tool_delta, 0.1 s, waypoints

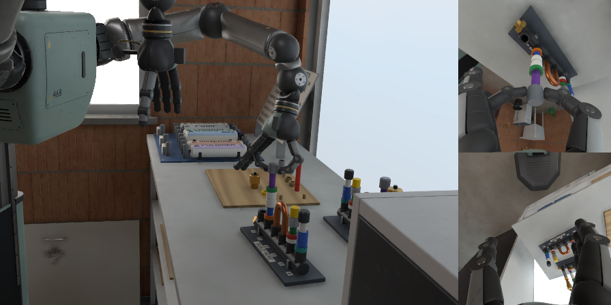R -139 213 1058, 0 100 0, 20 0 98, 126, tips 0 -75 145, 23 74 147, 0 74 147, -23 74 147. L 122 387 1228, -18 94 -30, 88 2 -47, 22, tips 0 22 128, 23 -88 140, 0 -18 130, -23 -85 143. Base. Camera 573, 1 27 96, 100 -4 0

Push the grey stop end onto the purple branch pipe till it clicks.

R500500500500500500500 L499500500500500500504t500503500i500498499m500497499r500498499 B500500500
